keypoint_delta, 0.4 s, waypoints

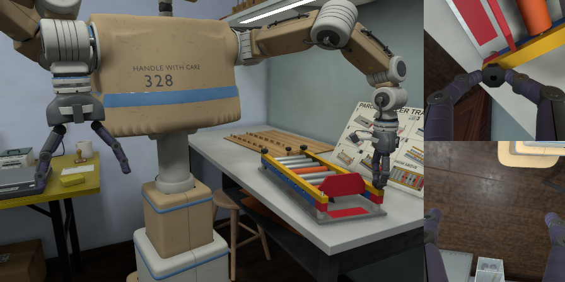R -239 183 502, 0 100 0, 87 0 49, 126, tips 0 -74 146, 0 74 147. L 468 327 773, -1 100 0, 25 0 97, 22, tips 0 19 146, 0 -20 146. Base. Camera 428, -1 24 97, 100 3 0

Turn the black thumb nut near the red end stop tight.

R500500500500500500500500500i500500500 L500500499515499472486499532t500476489i500537480 B500500500
